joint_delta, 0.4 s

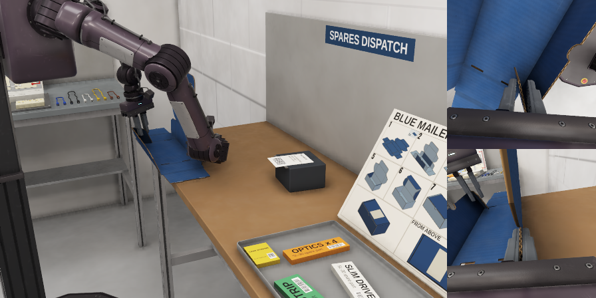R joints 59 44 -127 67 39 47 -105, 482 -128 902, 17 96 -23, 98 -19 -6, 3. L joints 83 30 -115 111 -62 -24 -90, 386 89 916, 14 -3 -99, -97 -21 -13, 16. Torso joints 858. Base. Camera -239 -1513 1447, 48 81 -34, 85 -52 -3

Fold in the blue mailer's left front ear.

R496500503499504500499497 L522512514530472514522507 B500500500
